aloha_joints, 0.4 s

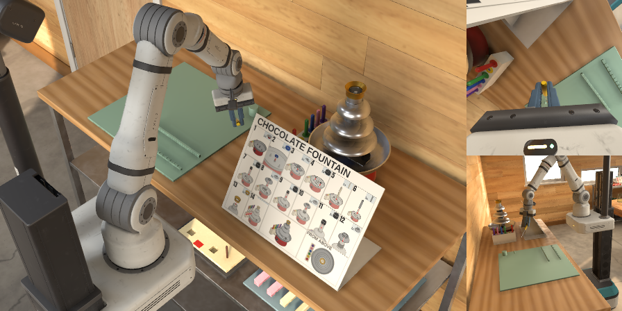R joints -16 26 113 -6 34 -32, 549 130 167, 13 -3 -99, -80 59 -12, 11. Torso joints 532. Base. Camera -453 -906 1384, 50 53 -68, 71 -71 -3
[-0.288, 0.457, 1.972, -0.113, 0.600, -0.556, 0.10, 0.532, 0.000, 0.000, 0.000]

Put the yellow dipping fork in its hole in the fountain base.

[-0.306, 0.667, 1.581, -0.623, 1.107, -0.766, 0.00, 0.532, 0.000, 0.000, 0.000]
